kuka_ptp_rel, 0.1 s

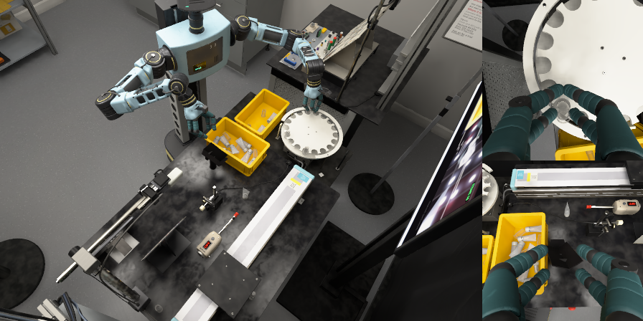R joints 81 71 -54 129 82 -87 131, 467 -230 1065, 55 15 -82, 26 -97 0, 36, tips 19 -26 131, 19 26 131, -19 26 131, -19 -26 131. L joints 69 54 -54 93 68 -95 131, 564 315 948, 28 2 -96, 16 -99 2, 0, tips 19 7 130, 19 -6 131, -19 -15 131, -19 17 131. Torso joints 633. Base. Camera 1145 -636 2110, -39 35 -85, 60 80 5

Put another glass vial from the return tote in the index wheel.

R: GRIP(36.0)
L: PTP_REL {A1 -0.56, A2 0.12, A3 -0.10, A4 0.06, A5 -0.23, A6 0.59, A7 0.00}
